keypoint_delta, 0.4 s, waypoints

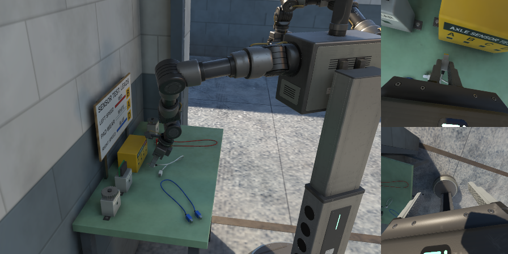R 484 433 1790, 0 100 0, 93 0 36, 110. L -148 823 1292, -42 90 6, 15 0 99, 17. Camera 869, 1 44 90, 100 -3 0

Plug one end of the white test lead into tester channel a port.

R500500500 L486501502497499491500500507
